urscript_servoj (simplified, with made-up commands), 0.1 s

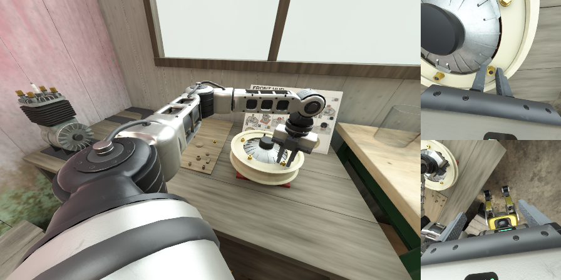R joints 163 -9 -133 54 -7 108 -135, 340 25 488, 0 0 -100, 0 -100 0, 110. L joints 89 49 -88 91 89 -92 65, 489 259 114, 0 0 -100, 39 -92 0, 21. Torso joints 360. Base. Head 60 35. Camera 85 76 451, 42 71 -57, 86 -51 0
right: servoj([2.8389, -0.1500, -2.3158, 0.9395, -0.1289, 1.8845, -2.3525])
right: rq_move(0)
left: servoj([1.5611, 0.8567, -1.5299, 1.5818, 1.5600, -1.6059, 1.1273])
left: rq_move(206)
set_torso([0.360])
set_base([0.000, 0.000, 0.0000])
set_head([1.0400, 0.6022])

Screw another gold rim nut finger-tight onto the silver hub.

left: servoj([1.5541, 0.8565, -1.5203, 1.5823, 1.5551, -1.6105, 1.3292])
set_head([1.0381, 0.6014])
